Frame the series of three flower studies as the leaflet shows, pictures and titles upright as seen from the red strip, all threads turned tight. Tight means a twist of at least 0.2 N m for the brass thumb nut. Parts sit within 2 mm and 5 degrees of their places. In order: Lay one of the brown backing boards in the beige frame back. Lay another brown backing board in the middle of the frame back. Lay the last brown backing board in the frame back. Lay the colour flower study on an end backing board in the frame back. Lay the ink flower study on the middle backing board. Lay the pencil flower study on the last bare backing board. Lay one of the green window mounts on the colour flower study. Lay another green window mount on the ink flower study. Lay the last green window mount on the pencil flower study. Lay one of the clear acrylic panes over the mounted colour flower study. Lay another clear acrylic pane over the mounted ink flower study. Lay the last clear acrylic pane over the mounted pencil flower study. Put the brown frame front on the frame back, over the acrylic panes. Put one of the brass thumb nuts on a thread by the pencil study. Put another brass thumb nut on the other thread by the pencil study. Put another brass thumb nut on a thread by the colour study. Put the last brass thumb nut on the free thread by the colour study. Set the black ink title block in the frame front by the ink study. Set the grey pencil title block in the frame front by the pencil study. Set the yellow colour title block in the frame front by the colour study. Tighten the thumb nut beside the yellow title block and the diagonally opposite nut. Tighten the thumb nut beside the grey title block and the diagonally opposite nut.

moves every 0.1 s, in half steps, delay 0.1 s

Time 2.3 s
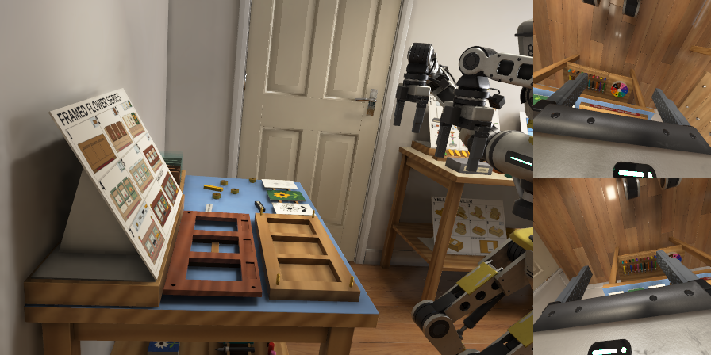C516 R609539551500600500515500401110e647500610 L609544466500600500515500401110e654501410

hold
R500494500 L500494500
R500480500e500482500 L500480500e500482500
R500464500e500464500 L500464500e500464500
R500454500e500454500 L500452500e500454500
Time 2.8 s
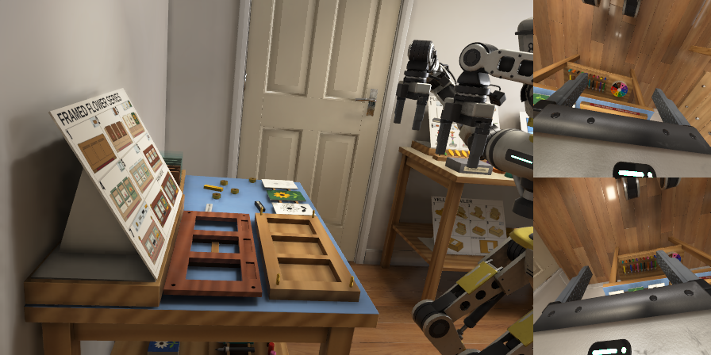C516 R609536551500600500515500401110e647499610 L609541466500600500515500401110e654499410

R500452500e500454500 L500452500e501454502
R500456500e500456500 L500456500e500456500
R500470500e501462502 L500470500e499462498
R500488500
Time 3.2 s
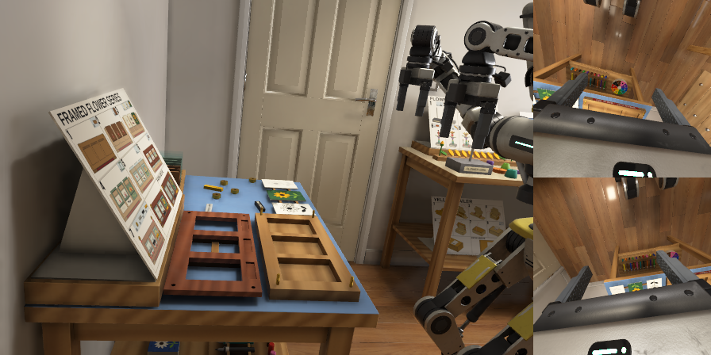C516 R609526551500600500515500401110e647489610 L609531466500600500515500401110e654489411

hold
hold
hold
hold
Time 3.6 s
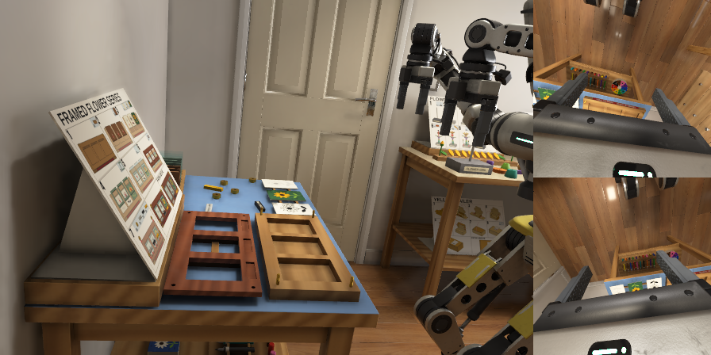C516 R609526551500600500514500401110e647486610 L609531466500600500515500401110e654487410

B501500500
B508500501
B519500502
B532500504
B544500505
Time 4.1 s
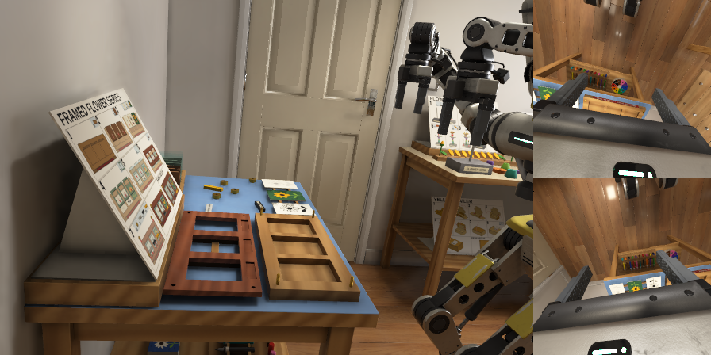C516 R606525550500600500515500401110e643486609 L606530465500600500515500401110e651487410

B554500506
B560500506
B564501507
B565501507
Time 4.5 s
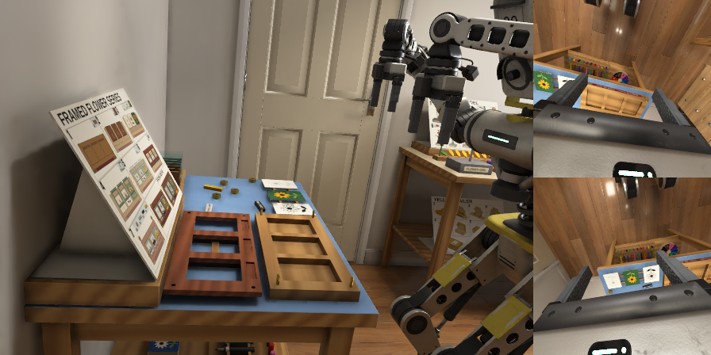C516 R583525545500600500516500401110e620486605 L585531460500600500517500401110e631487406

B563501507
B558500507
B550500506
B541500505
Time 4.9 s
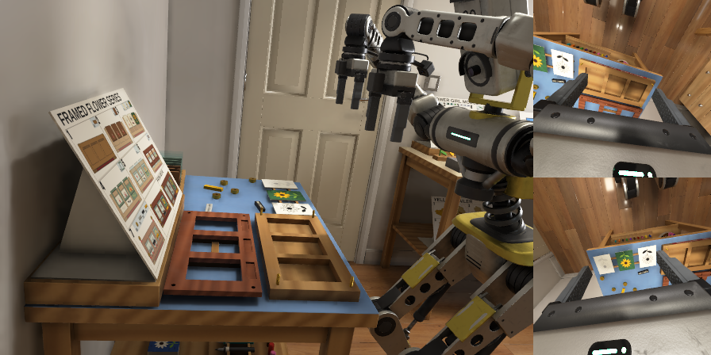C516 R556526538500600500519500402110e592486599 L559531453500600500519500402110e607487400

B530500503
B518500502
B508500504
B512500516
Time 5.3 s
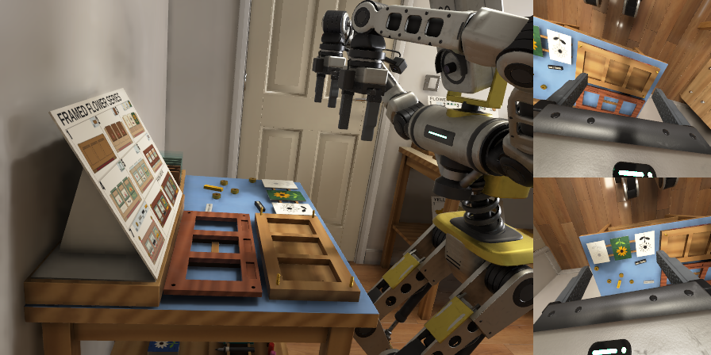C516 R542526535500600500520500402110e577486596 L546531450500600500520500402110e594487397

B525501533
L497502497 B537502547
R494502495 B540502549
B533501540
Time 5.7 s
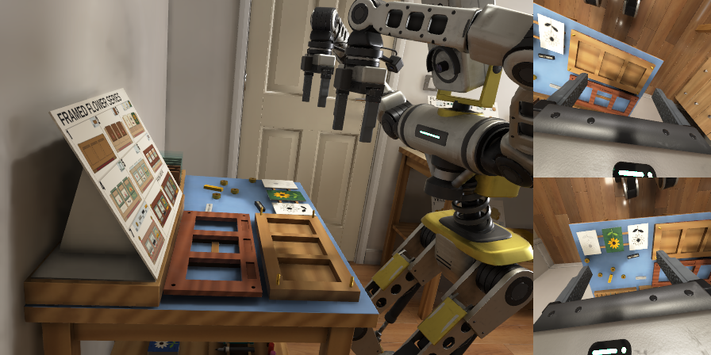C516 R527526522500600500530500405110e552486584 L541531438500600500530500405110e594487389

B518500522
R503500503
L503498503
hold
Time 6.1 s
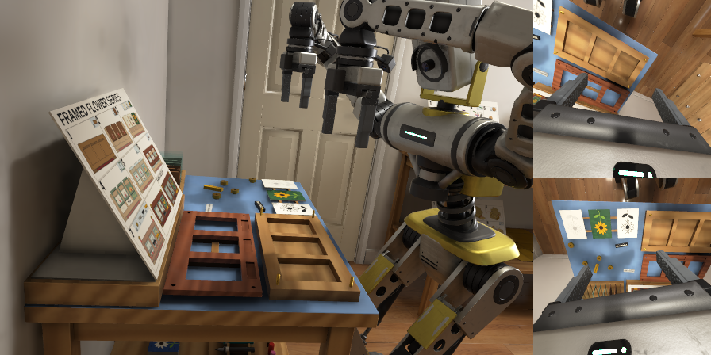C516 R519526513500600500535500406110e544486580 L538531431500600500535500406110e594487386

hold
R498500501
hold
hold
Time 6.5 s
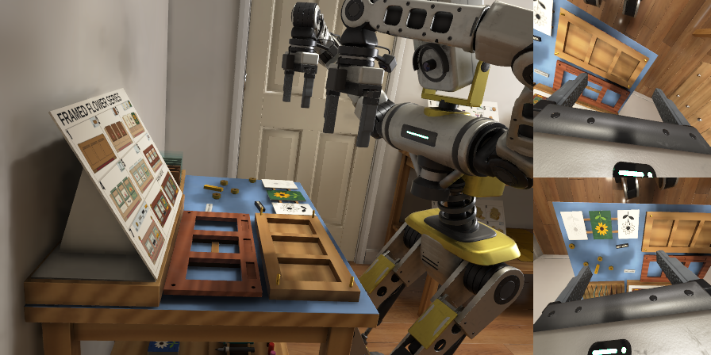C516 R520525514500600500535500406110e545486580 L538531431500600500535500406110e594487386

hold
hold
R472518498498502507491 L478510517509500503500
R443536492496504514477 L452522536519500507497
R420552491495506518500 L432532550526502509500
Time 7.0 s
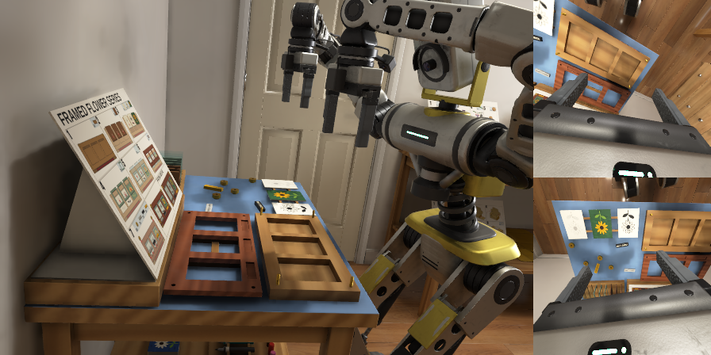C516 R518527514498600499535500406108e544487580 L536531432499600503535503406110e593488387

R409558490494508523487e468532499 L424534559528502510496
R405560490493508525500 L419536563531502511500
R404560488493506525487 L417536563531502511500e453536517
R404560488493506525500 L418536561533500513500e453538519
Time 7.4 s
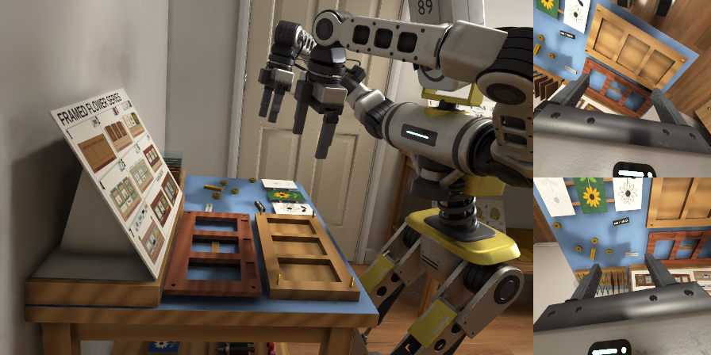C516 R497540512481598496529501404062e537494579 L519539446492596525533527409105e580496390

R405560490493508525487 L420534560533500513497
R403560490493508525500 L418534561531502513500
R403560490493508525486 L418534561531502511500
R405558490493508525500 L418534561531502511500
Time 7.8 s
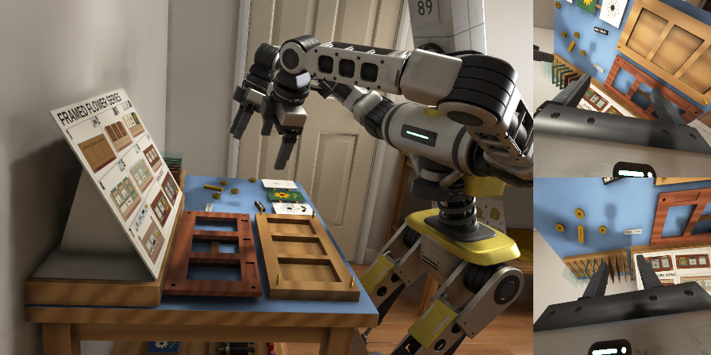C516 R479552510466594493524502403048e532498577 L504546457485588544529547417102e572504393

R405558490493506525490 L420532560531500513496
R407558489493506523500 L429528553529500512500
R411560490494506521496 L444522542524500509500
R428556491496504516500e471540473 L468512525
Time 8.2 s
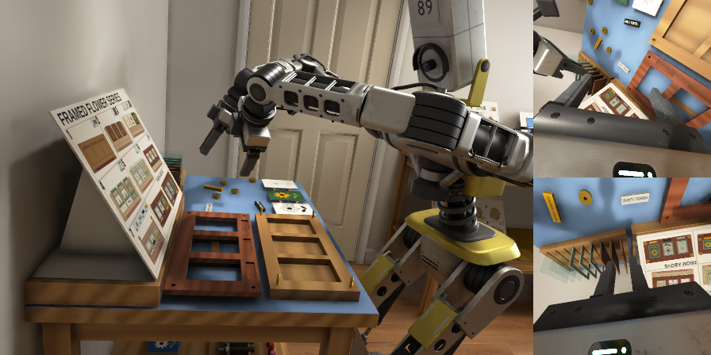C516 R457566507449585491518500402020e524506570 L486553471479574564524568430098e561519403

R448548493497502509500e476544482 L488504508
R474526496497502505500e485532492 L498500501501500502500
R491508497
L502500499
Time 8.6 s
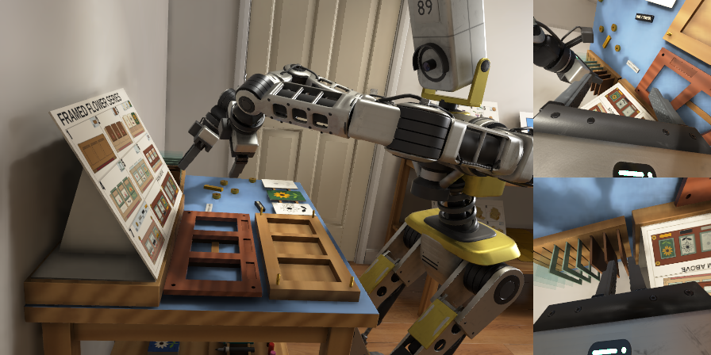C516 R448574506444582490517500401020e521512568 L483554473477571567523571433098e560521404

R500500500
R498502501
R487516498
R474532496
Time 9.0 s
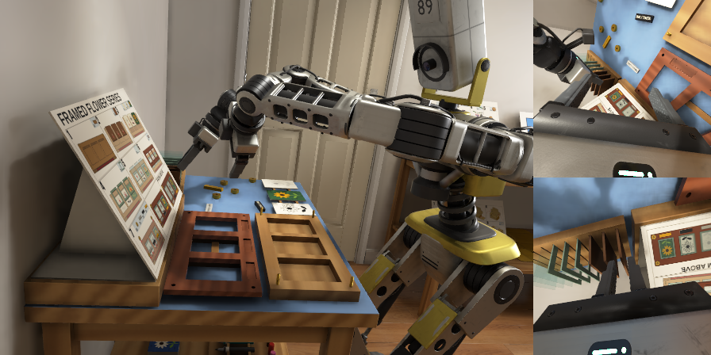C516 R447574506443582490517500401020e521513568 L483554473477571567522571433098e560521403

R472538496
R476532497
R487518498
R496506499
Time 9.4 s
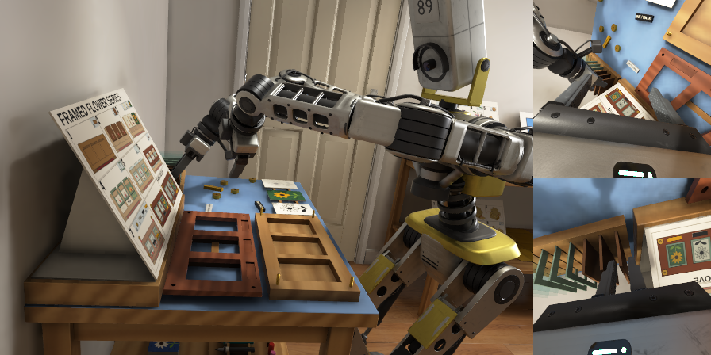C516 R442581505443582490517500401020e518517564 L483554473477571567523571433098e560520403

hold
hold
R500500500500500500480
hold
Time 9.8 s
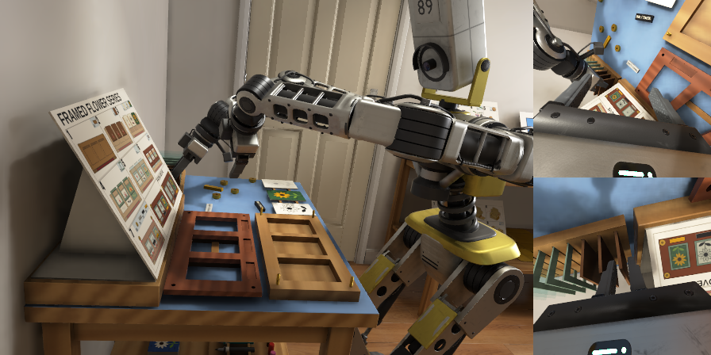C516 R441582505443582490517500401019e518517563 L483554473477571567522571433098e560520403

hold
hold
R500496500
R500478500 L499502503
R504458501 L499504504
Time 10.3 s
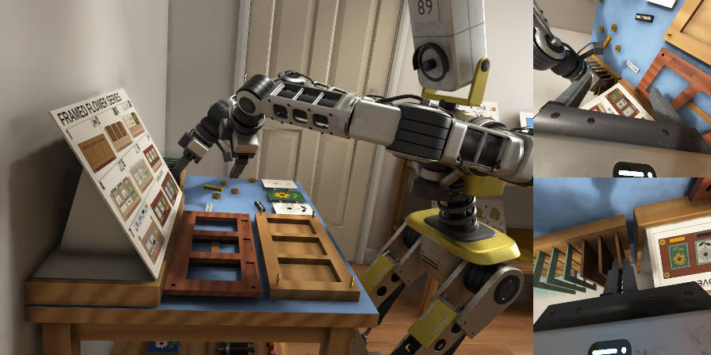C516 R442581505443582490517500401004e518517563 L483554473477571567523571433098e560520403

R535454506 L498506507
R571462512 L498506507
R595472515497500499500 L498506507
R602480512495500497500 L498508507
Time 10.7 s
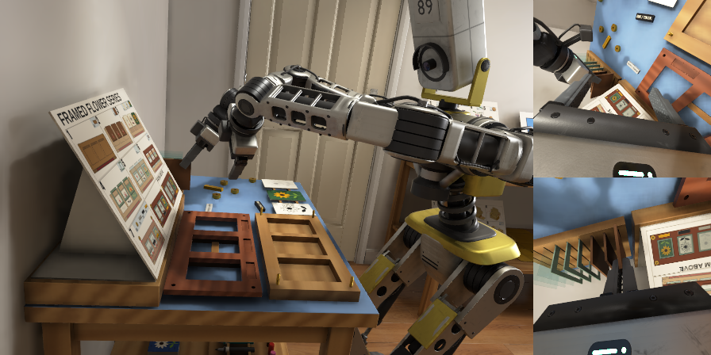C516 R451572507443582490517500401004e521513569 L483555474477571567522571433098e559521404

R601482500484498495500e538498562 L497512509
R593482490472494492500e540508563 L495512512
R580486481466492492500e539516557 L495512512
R564488478464492490500 L495512512
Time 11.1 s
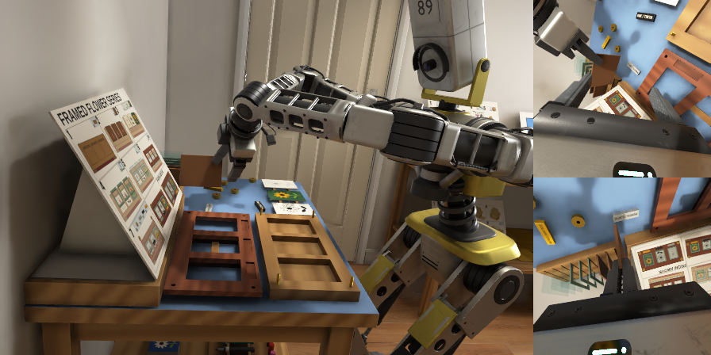C516 R472568506447581477519485403004e530512583 L482558476477571567522571433098e559522406

R553488475464492490500 L497514511
R546488473464494490500 L497512511
R546488473464494490500 L497510511
R544488474464492490500 L497510509
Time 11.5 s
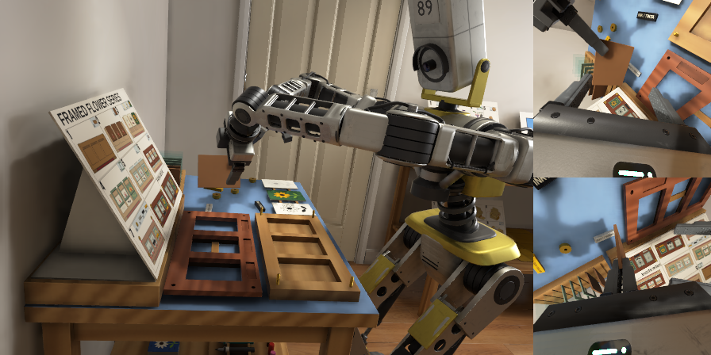C516 R483566501454575453522459412004e536518592 L481560479477571567523571433098e558524408

R542488474464492490500 L496510508
R543486476466492492500 L497508505
R538488480470494492500 L497506505
R529490485475494493500 L499504504
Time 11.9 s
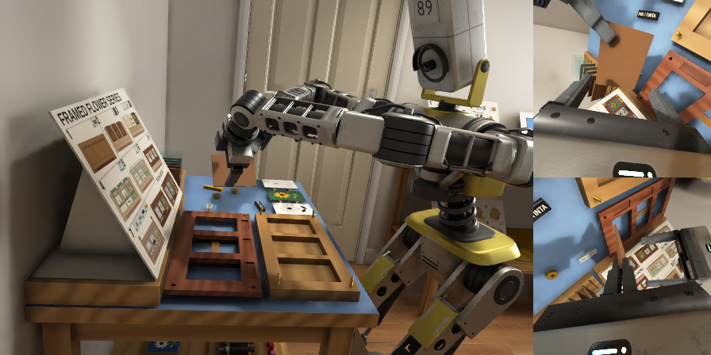C516 R492563496461563433523436427004e542523598 L480562480477571567522571433098e557525409

R516494491 L499502503
R505498496496498499500
hold
hold
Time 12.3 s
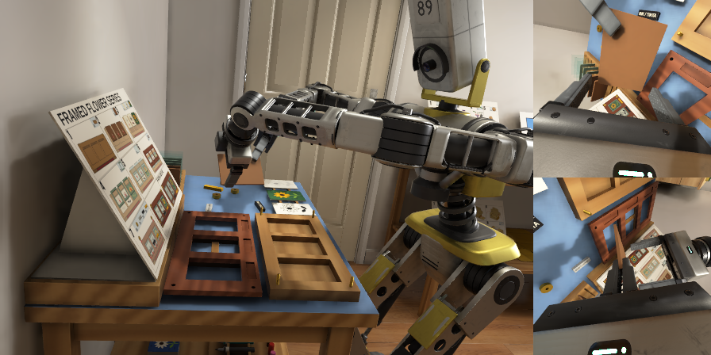C516 R495562494464558427523429433004e544526600 L480563481477571567522571433098e557525410

L499508509500500500497
L496514516500500500495
L495518518
L494516514
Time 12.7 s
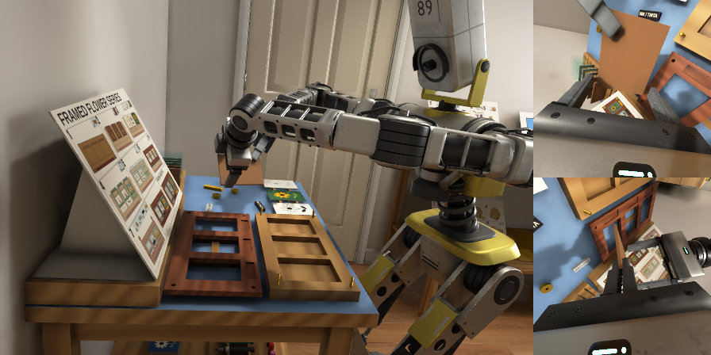C516 R495562494464558427523429433004e544526600 L480564483477571567522571433093e556526411

L495510510
hold
L500500500
L502500499500500500487
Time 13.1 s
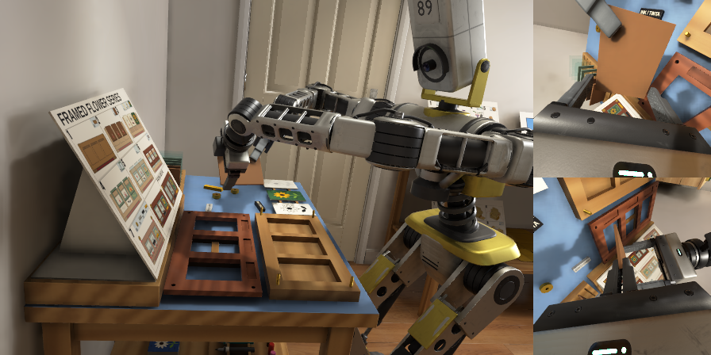C516 R495562494464558427523429433004e544526600 L479566485477571567522571433093e555527414

hold
hold
hold
R500500500500502500516
L500500500500500500494
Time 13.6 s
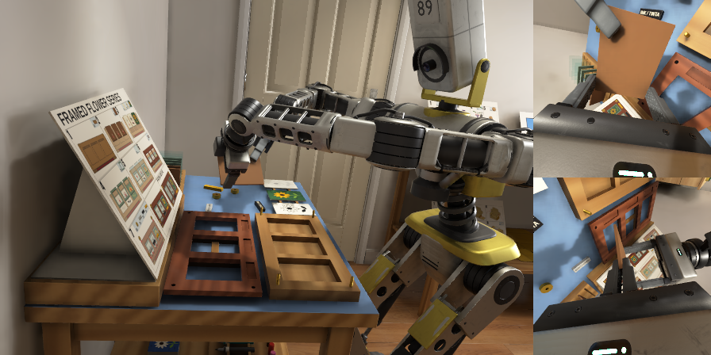C516 R495562494464558427523429433004e544526600 L479566485477571567523571433084e555527413

R500500500500500500500
hold
R501498504 L501502497
R507488517 L506516486e507498483
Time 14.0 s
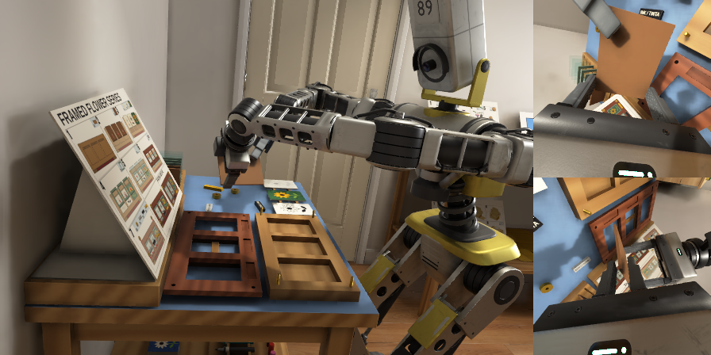C516 R495562494464558427523429433020e544526600 L479566484477571567522571433084e555527413

R508478533504500501500 L516530472496500499500
R484482543514502504500 L532534467485502498500
R456494541525506507500 L546534471472504498500
R437508532531508507500 L550526478466506500500
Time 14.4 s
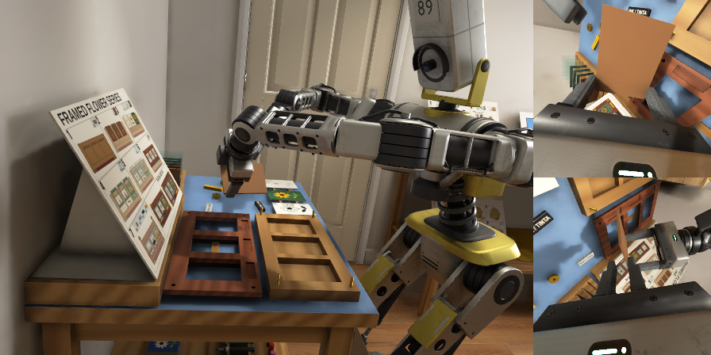C516 R495559500463561430523433430020e548527603 L483572480478574563522567430084e557526408

R427518522533506506500e461464470 L550518487466508498500
R424522519532506509500 L549514489466506498500
R424522519532506509500 L550512491464506499500
R426522519534508508500 L551512488464506499500
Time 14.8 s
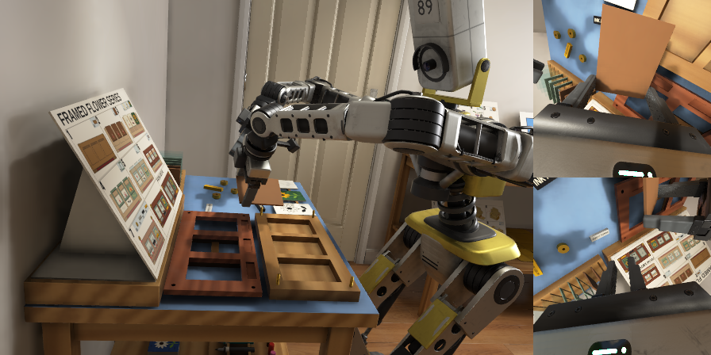C516 R480562506456573447523452415020e541521597 L493576476480588544519548414084e559517407

R426520519534508508500 L551512488466506498500
R426520519532508509500 L549512489466506498500
R424520519532506509500 L549512489466506498500
R424522517532506509500e463478440 L547520490466506498500
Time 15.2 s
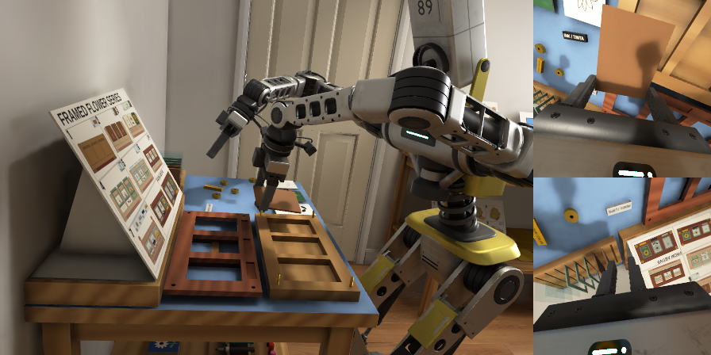C516 R462567510449581471520478404020e530515584 L505579474483597518515521403084e561505413

R426524517532506509500 L545532488468506497500
R436528511523506507500 L531542492477506499500
R454532506514504504500 L516546497487504500500e491502526
R475520501 L506532500
